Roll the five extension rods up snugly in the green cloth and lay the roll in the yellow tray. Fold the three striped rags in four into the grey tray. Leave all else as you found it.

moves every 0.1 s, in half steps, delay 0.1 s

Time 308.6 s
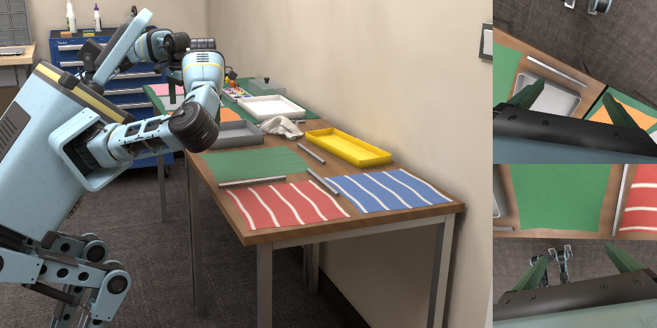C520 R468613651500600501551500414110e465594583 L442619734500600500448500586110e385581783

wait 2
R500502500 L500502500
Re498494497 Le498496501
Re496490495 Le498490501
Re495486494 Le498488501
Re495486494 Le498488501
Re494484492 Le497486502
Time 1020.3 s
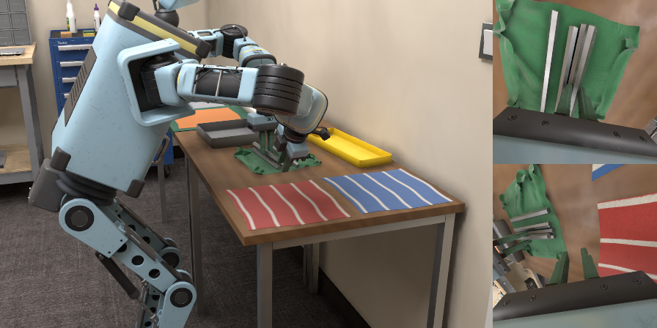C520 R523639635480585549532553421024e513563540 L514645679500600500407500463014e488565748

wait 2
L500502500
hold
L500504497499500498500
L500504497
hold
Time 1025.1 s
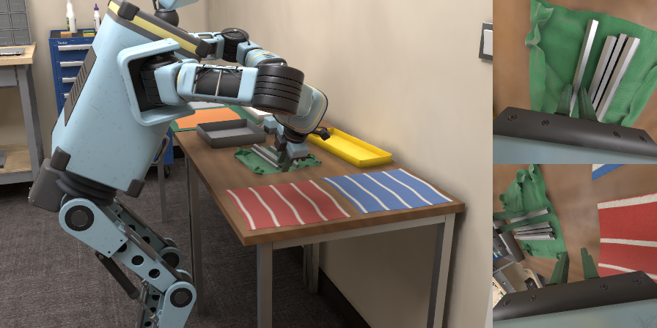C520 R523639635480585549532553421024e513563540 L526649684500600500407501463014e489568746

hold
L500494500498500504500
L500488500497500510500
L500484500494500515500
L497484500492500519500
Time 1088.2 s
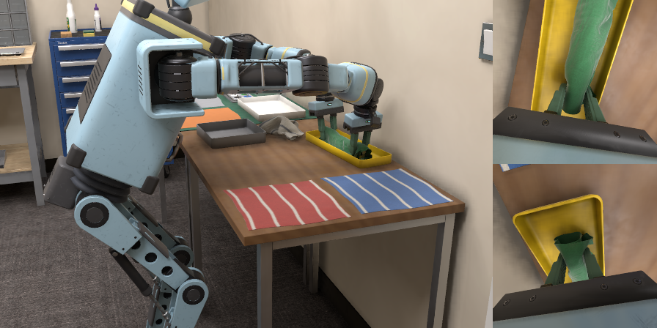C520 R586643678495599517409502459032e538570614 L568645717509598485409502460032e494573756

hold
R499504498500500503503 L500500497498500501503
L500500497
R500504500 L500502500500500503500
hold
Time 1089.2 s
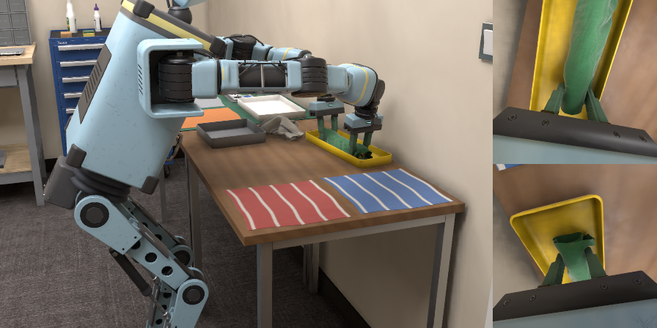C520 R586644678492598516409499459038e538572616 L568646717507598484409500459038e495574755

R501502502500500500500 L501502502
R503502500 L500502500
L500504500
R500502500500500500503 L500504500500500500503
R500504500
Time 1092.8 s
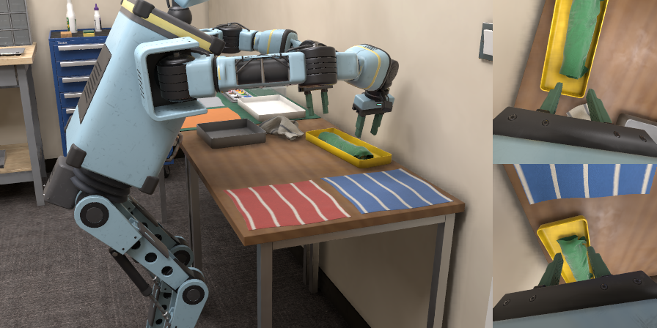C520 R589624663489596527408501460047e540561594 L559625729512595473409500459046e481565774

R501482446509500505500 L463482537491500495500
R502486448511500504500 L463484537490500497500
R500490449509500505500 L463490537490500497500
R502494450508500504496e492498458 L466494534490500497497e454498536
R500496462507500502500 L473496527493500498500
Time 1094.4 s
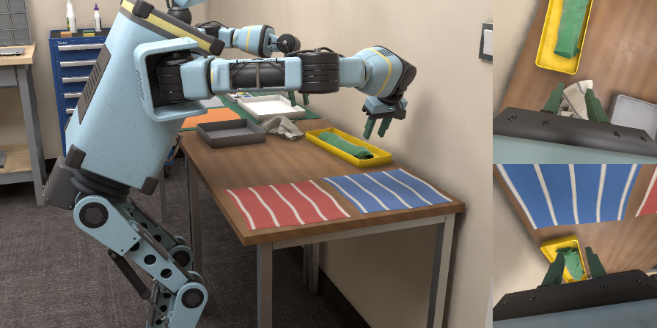C520 R589620642484592537408500460040e538561573 L546621739517591463409500459040e464566784

B491479500
B489476501
B488473501
B487471500
R500500500 B485469500
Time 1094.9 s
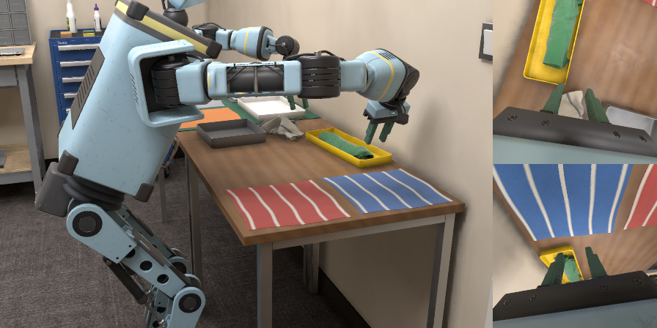C520 R587620629484592537408500460040e536561559 L544621725517591463409500459040e462566769

B484466501
B484464501
B483463500
B483462500
B483461501
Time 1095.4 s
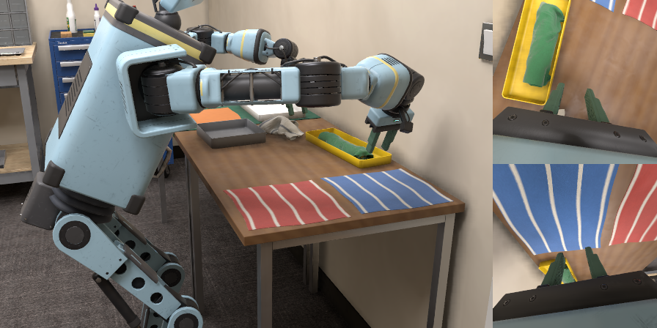C520 R584620608484591537408500460040e533561538 L541621705517591463409500459040e458566748

B482460501
B482461501
B482462500
B483462500
B484463501
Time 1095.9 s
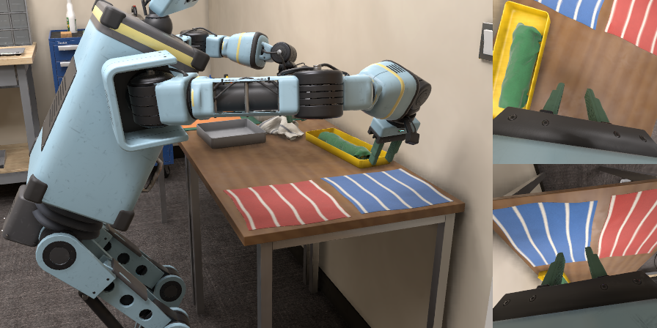C520 R581620586484591537409500459040e530561515 L537621682517591463409500459040e455566726

B484465501
L500500500 B485467500
B486470500
B487472501
B488475501
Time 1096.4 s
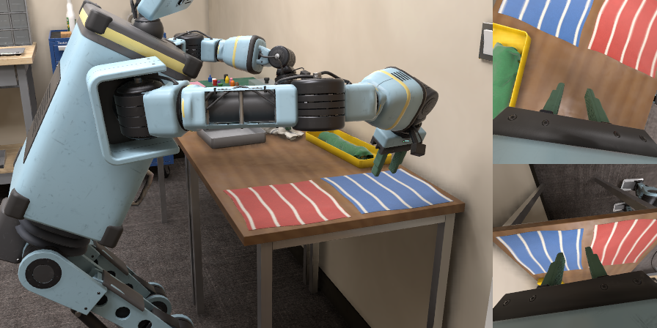C520 R579620567484591537409500459040e528561497 L535621663517591463409500458040e452566707

B490478500
B492481500
B494485500
B495489500
B496493500
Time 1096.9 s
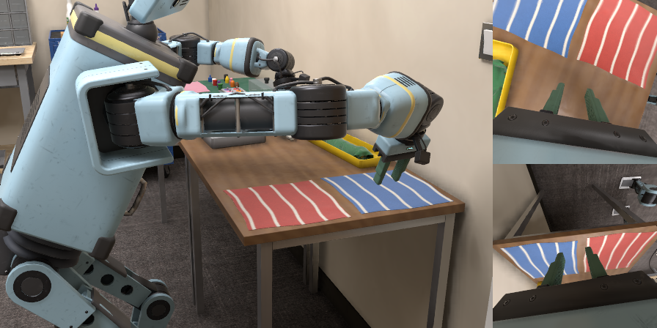C520 R577620556484591537409500459040e527561487 L533621652517591463409500458040e451566697

hold
hold
hold
hold
hold
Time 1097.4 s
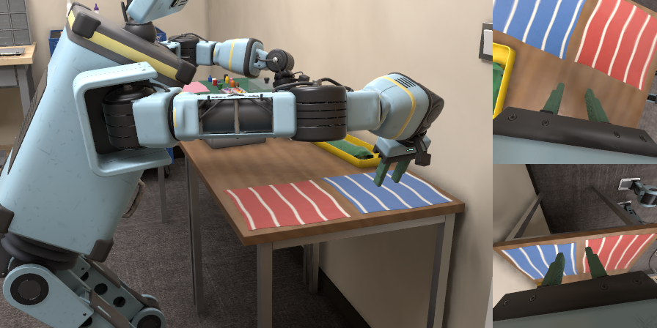C520 R577620555483591537409500459040e527561486 L533621651517591463409500458040e450566696

R483502501497502500500 L493502488503502500500
R467506506493504498497 L487506477507504502496
R448510508492506496500 L480510462508506504500
R433514509489508496496 L475516451511508504497
R423520512486510495500 L470522445514510505500
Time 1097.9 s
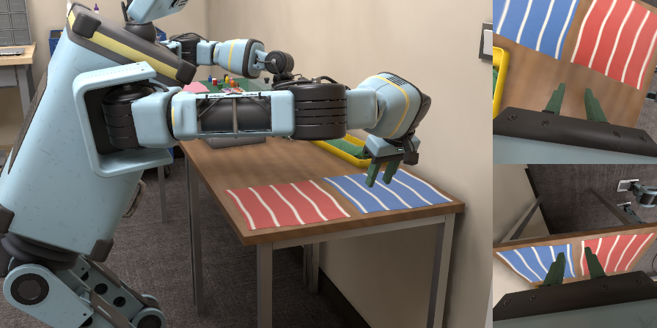C520 R568622556487593533407500462033e525558480 L530623645514593467408500461033e452565695

R418524516483510495497 L468526443515510506497
R415530518483510495500e497476500 L468532443515510506500
R419532520483510495500e501478512 L470534445515510506500
R420536522486506495500e503484520 L469536448514508505500
R424540524490502497500 L470540449511504504500
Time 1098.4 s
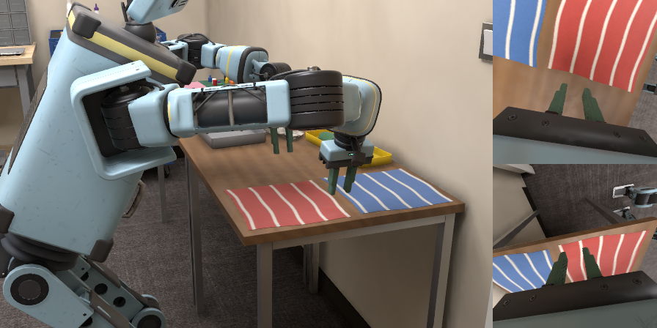C520 R547629561494598520404500471030e524553481 L521631630507598479405500470030e460565689

R430542524493500498500 L473542455508502504500
R440542521494500499500 L476542463507500502497
R454536516494500499500 L483534472506500501497
R467528513 L487526480504500502500
R483512508 L494512489
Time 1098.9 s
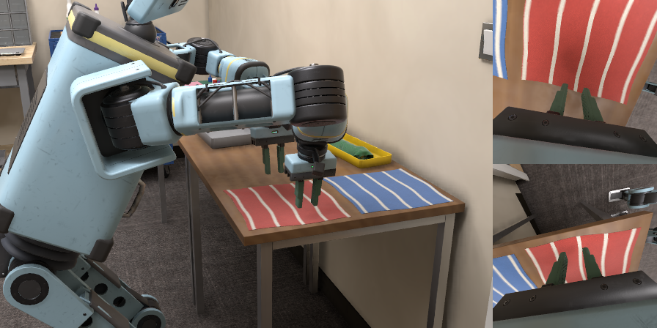C520 R531640566496599514404500471030e526555488 L515641620504599486404500471027e465568685

hold
hold
hold
R500508500 L500508500
R498516501500502500500 L499516498500502500500e503500498
R495526504498504501500 L499524496500504500500
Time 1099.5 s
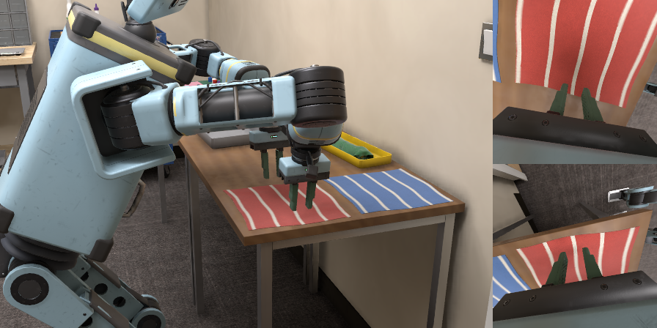C520 R529642566496599514404500471030e527556489 L515643619504599487404500471027e466569684

R494530502498504501500 L501528494500504497500
R496528501500504500500e503508513 L499528496499504498500
R497520502 L499520498
L500510500
hold
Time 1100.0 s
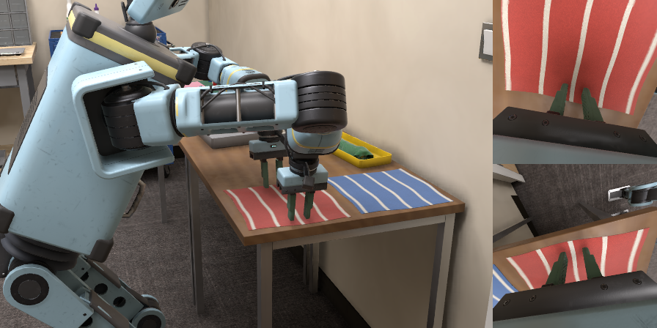C520 R528648567496599513403500474030e527558491 L515649618504599486403500474027e467572683

R500500500
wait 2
R500504500 L500502500
R500506500 L500506500
R500508500 L500508500
R500508500500500500497 L500510500
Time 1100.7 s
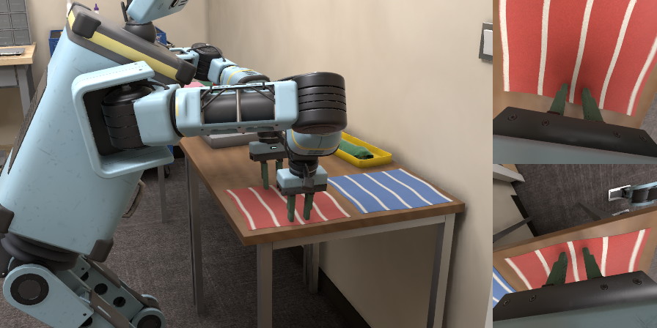C520 R528648567496599514403500474030e527559492 L515649618504599486403500474027e467572683

hold
R500508500498500501493 L500508500501500502492
hold
hold
hold
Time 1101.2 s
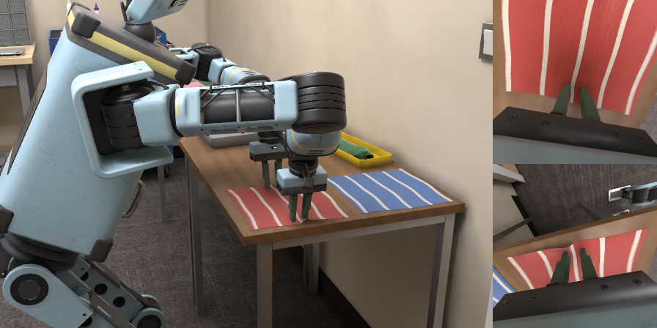C520 R529648567496599513403500474020e527559492 L515649618504599487403500474020e467572683

R499506498500500500492 L498508501500500500493
hold
L500506500
hold
R500508500500500500496 L501508502500500500495
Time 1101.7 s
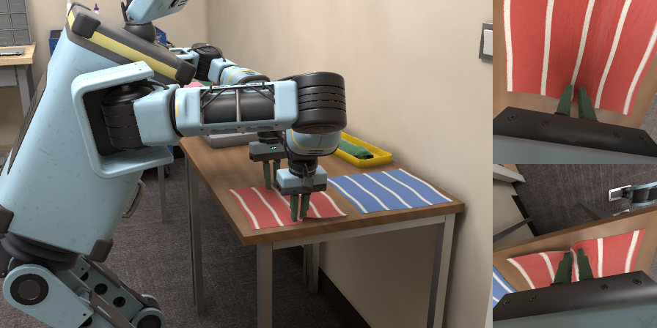C520 R528648567497599513403500474013e527558492 L515649618504599487403500474013e467572683

hold
R499508498498500501495 L501506502500500500495
hold
R502506499 L500508500
hold
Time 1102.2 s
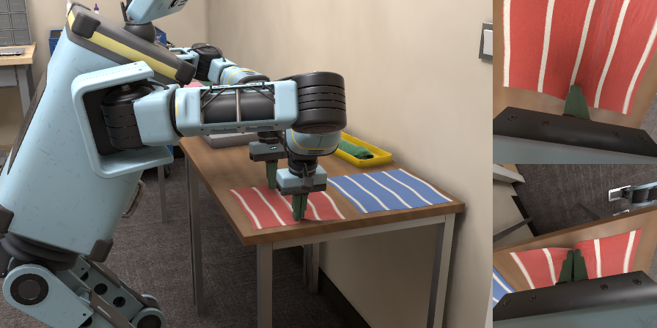C520 R528648567496599513403500474002e527558492 L515650618504599486403501474000e467572683

R502508499
hold
hold
hold
R502506499500500500500
hold
R502508499
hold
hold
hold
hold
R502506499
hold
hold
R502508499
hold
hold
hold
hold
R502506499
hold
hold
R500508497
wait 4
R502506499
hold
R502508499
R502508499500500500500
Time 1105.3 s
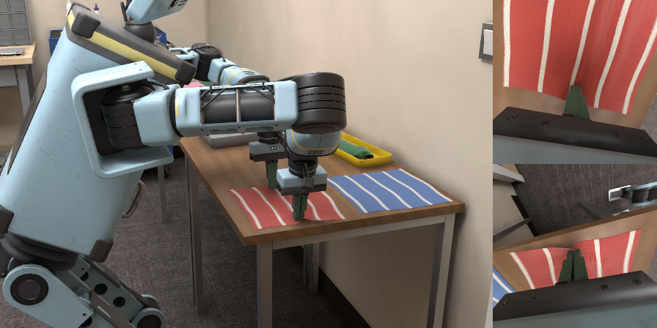C520 R528648567496599513403500474002e527559492 L515650618504599487403501474000e467572683

hold
hold
hold
R502506499
hold
hold
R502508499
hold
hold
hold
R502506499
hold
hold
R502508499
hold
hold
hold
R502506499
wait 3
L501502502
L501498502500500503520
L502494503
L504494502500500503531
L506496501
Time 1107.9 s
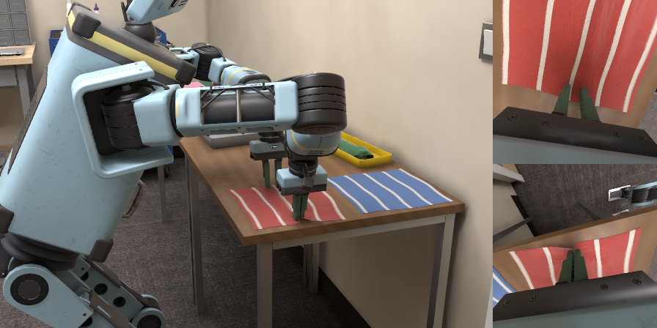C520 R528648567496599513403500474002e527559492 L515649618503599486403499474034e467571683

L506500498
L504504499
L500508500
L500506500
hold
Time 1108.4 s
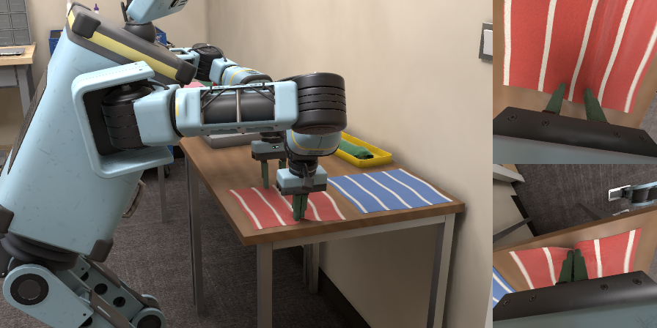C520 R528648567496599513403500474002e527559492 L516649618502599486403499474036e468572682

hold
hold
L500502500
L500506500
L500508500
L500510500
hold
L500508500
hold
hold
L500508500498500501491
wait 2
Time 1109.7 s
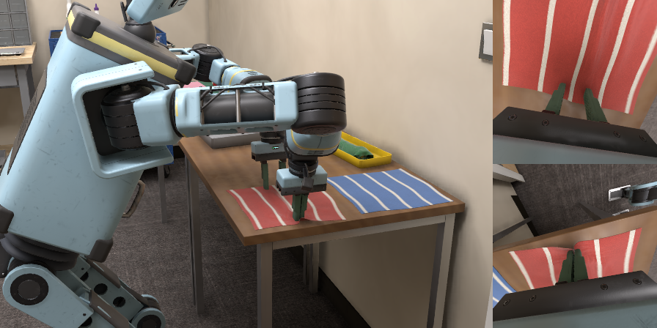C520 R528648567496599513403500474002e527559492 L516649618503599486403499474027e468572682

hold
L500508500500500500493
hold
hold
hold
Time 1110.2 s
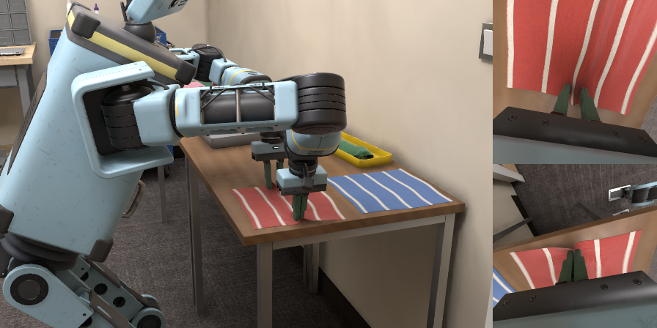C520 R528648567496599513403500474002e527559492 L516649618503599486403499474020e468572682

L498508501500500503493
hold
hold
L500508500500500500500
L500508500500500500495
hold
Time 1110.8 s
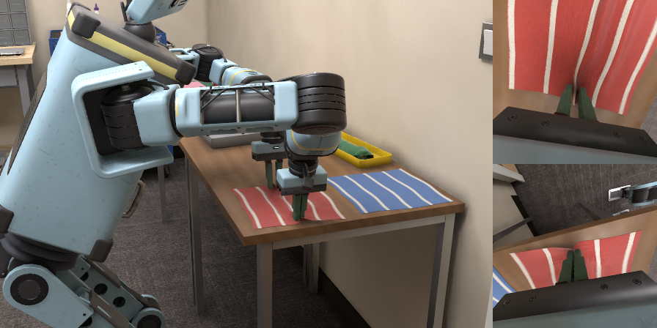C520 R528648567496599513403500474002e527559492 L516649618503599486403499474008e468572682

L498508501
hold
L498508501500500500495
hold
hold
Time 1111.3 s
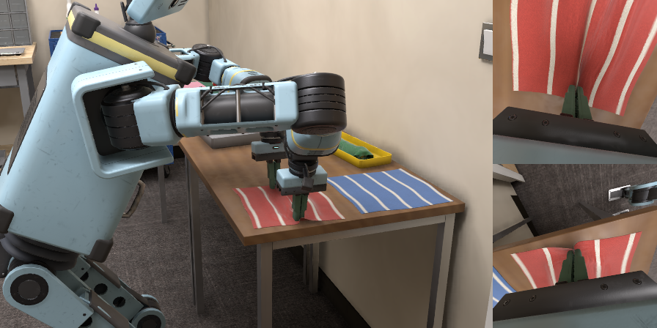C520 R528648567496599513403500474002e527559492 L516649618503599486403499474003e467572683

L498508501500500503500
hold
hold
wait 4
R502496499500502500500 L498498501502502499500
R504486499500504500500 L501488502502504499500
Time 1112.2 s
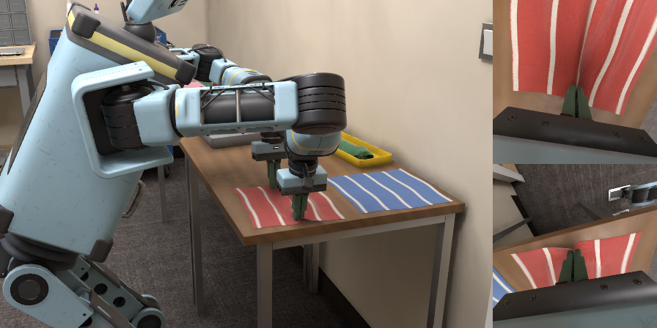C520 R528648567496599513403500475002e527559491 L516649618503599486403499475003e467572683

R508472501 L504474502
R508464501 L507462502
R512458503 L511456504
R517454505 L515454506
R525452506 L522452508
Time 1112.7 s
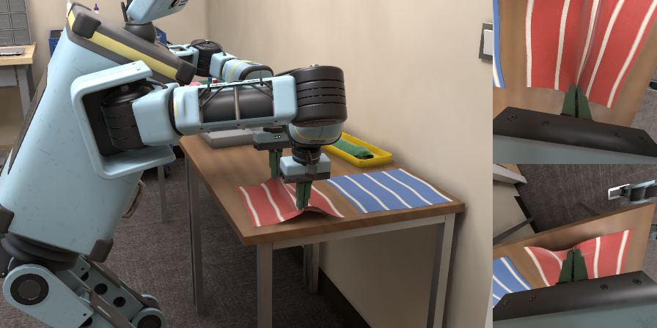C520 R531638568497599514403500476002e526554490 L518640619503599486403499476003e467567683

R529448508 L525450509
R535450508500498500500 L530448509502498499500
R539450510e496474508 L536448510
R543454512500498500500e498480514 L539454510500498500500
R545456513499498498500 L541456514
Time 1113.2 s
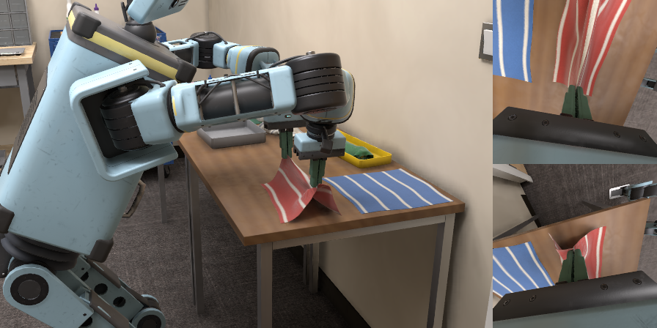C520 R541625570496599514403500475002e526549491 L527626621503599487403500475003e469562681

R548460513499498498500 L544460514500498500500
R550466515500498500500 L545464513
R548474516500498500500 L544474514502498499500
R547482514500498500500 L543482512500496500500e514486479
R544486514 L540488512e514488479
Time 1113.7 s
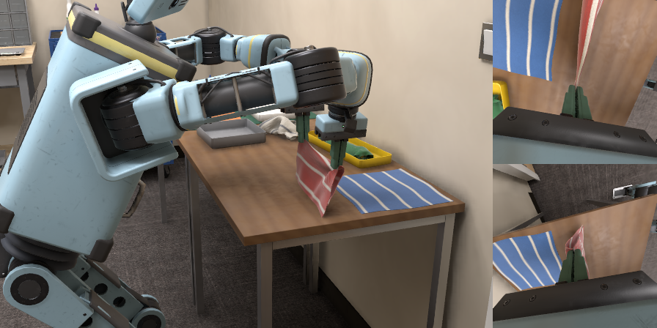C520 R553616574496599513404499473002e526548497 L538618625503599487404499473003e473558676

R540490512500498497500 L536490510e515498480
R532498508499498498500 L529498511502498499500e512504486
R528494506500498500500 L525494506
R514496505 L514496505
hold
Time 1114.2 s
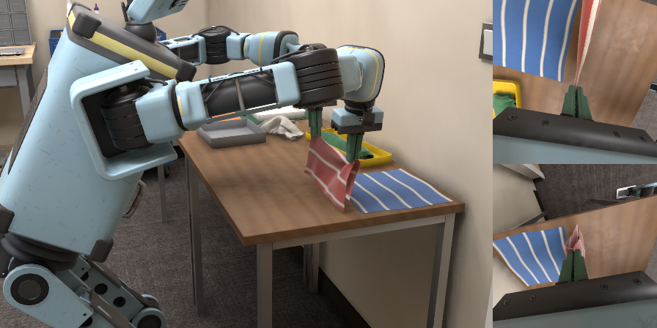C520 R561615577496599513404499471002e527550502 L545616627504599487404500472003e476558672

R500500500 L500500500
hold
hold
hold
hold
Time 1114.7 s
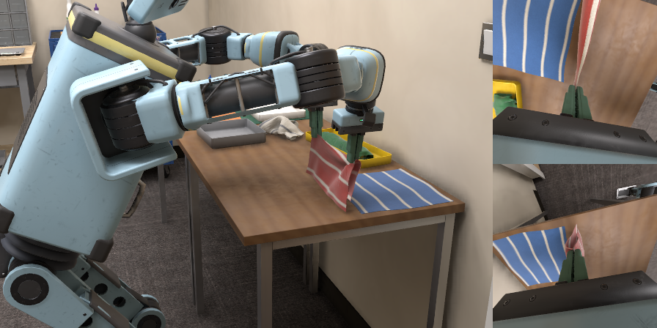C520 R561615577496599513404500471002e527550502 L546616627504599487404500472003e476558672

hold
hold
hold
hold
hold
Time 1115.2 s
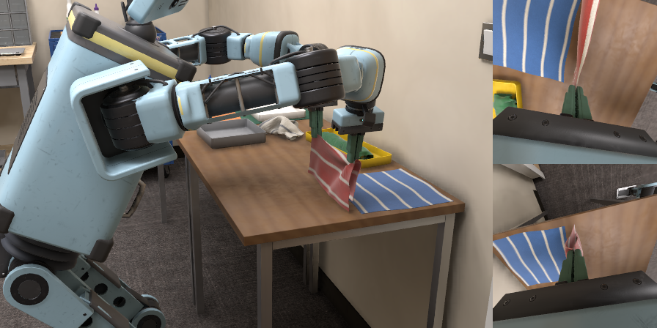C520 R561615577496599513404500471002e527550502 L546616627504599487404500472003e476558672

hold
hold
hold
hold
hold
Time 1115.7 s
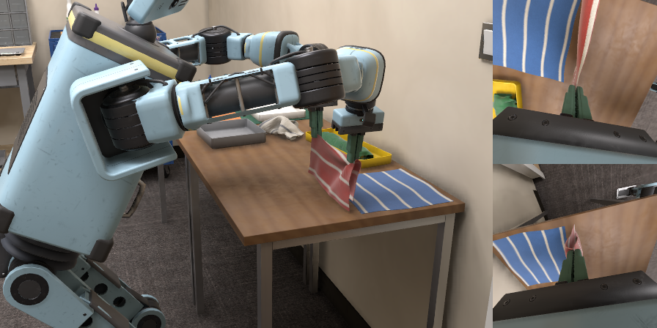C520 R561615577496599513404500471002e527550502 L546616627504599487404500472003e476558672

hold
hold
hold
hold
hold
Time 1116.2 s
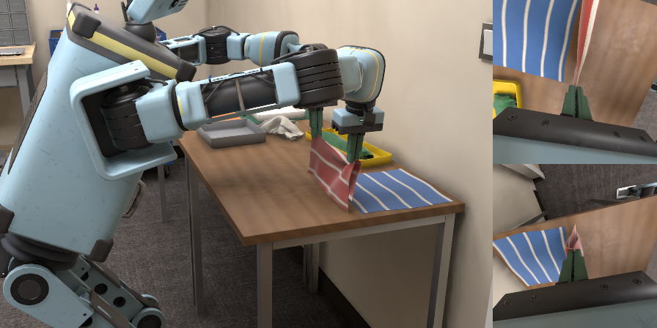C520 R561615577496599513404500471002e527550502 L546616627504599487404500472003e476558672

hold
R497504500500500497500 L497504500499498498500
R494510499502500496500 L493508498
R492518499501500494500 L490516497499500496500
R489522496501500494500 L489520496501500494500
R486524495501500494500 L486524495502500493500
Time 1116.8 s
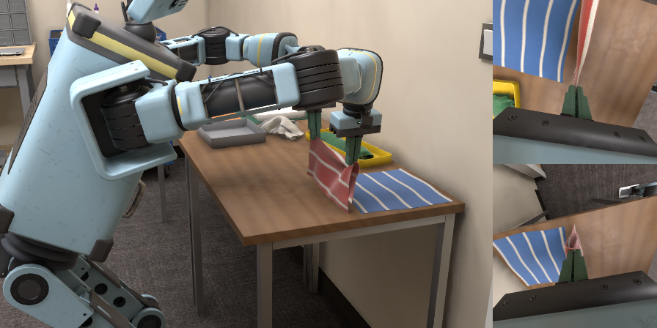C520 R560617576499599514404503471002e527550500 L544618627506599487404502471003e474559674

R483524495502500493500 L483524495502500493500
R479524493504500492500 L479526493503500490500
R477524493504500489500 L477526493504500489500
R473524491503500488500e496490478 L474524493503500488500
R470524491505500486500e496490478 L471524492503500485500
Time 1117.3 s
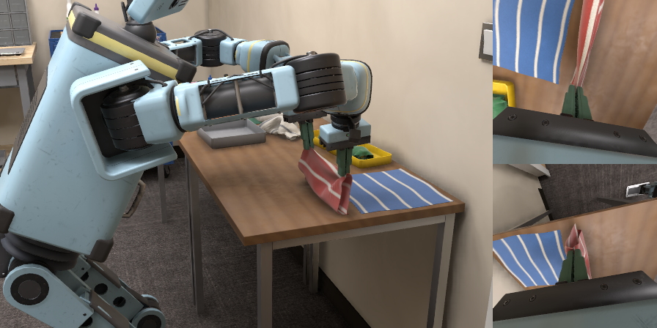C520 R555624575507598516405511472002e526550495 L539625625514598490405511471003e471561679

R467524490503500485500e495490481 L468524492503500485500
R467524490505500483500e495490481 L467524490506500485500
R467526490505500483500 L467526490506500485500
R470526491505500483500 L470526491505500483500
R469530489503500485500 L468528492505500483500
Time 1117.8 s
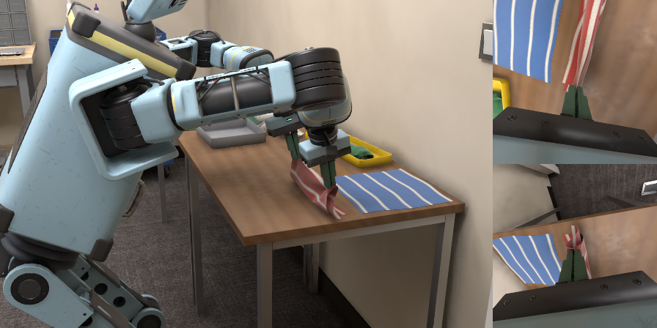C520 R546630572521596521408527472002e526548490 L530632623528596494407526472003e466562684

R468526492505500483500 L468526492505500483500
R467526490505500483500 L470526491505500483500
R467526490505498483500 L470528491504500482500
R470526491506500482500 L470526491505500481500
R471524492506500482500 L471524492506500482500
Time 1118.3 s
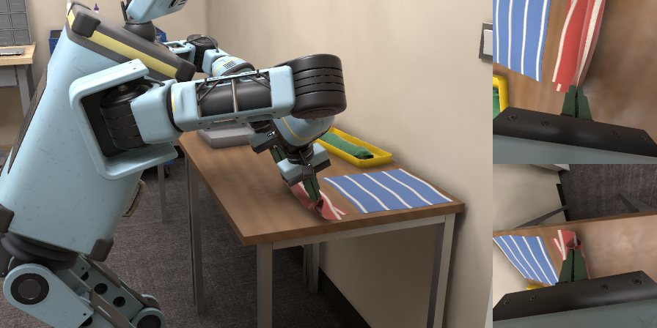C520 R538638570535590525413542473002e526553488 L522639620543590498413541474003e463568687

R473522491505500481500e505526503 L471522492505500483500e497522502
R473522491504500482500 L471522492505500483500e500524497
R474520493505500483500 L474522493505500483500e500528497
R475516494505500483500 L475518491505500483500e500530497
R475514494505500486500 L475514491503500485500e499528496
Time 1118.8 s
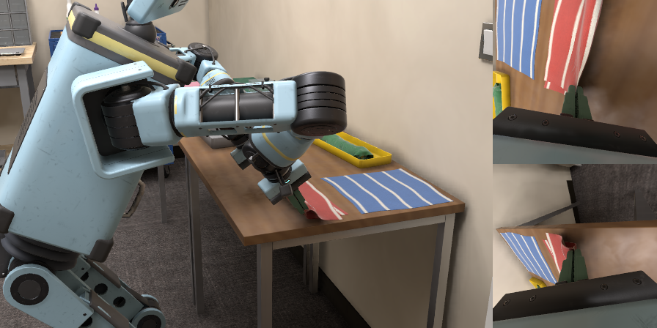C520 R530643567549582529421556476002e527561489 L515645618557582502421556476003e463575687

R476512496503500488500 L477512493503500488500
R478510494503500490500 L479510493503500490500
R481508495501500492500 L482508494504500492500
R490504497501500494500 L489504496
hold
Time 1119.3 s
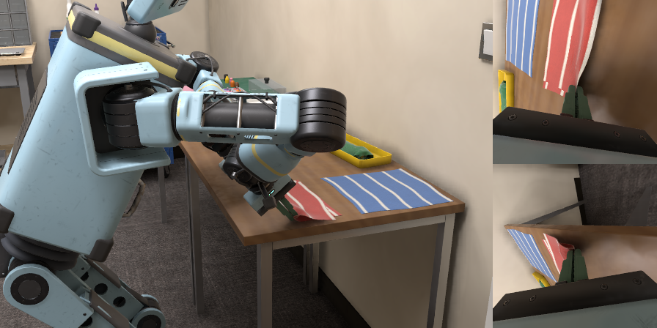C520 R525646566557576531427564478002e528567491 L509647616565576505426564478003e463580685

hold
hold
R503496500500500500512 L504498502500500500512
R506494501 L505496503
R506496501 L504494502
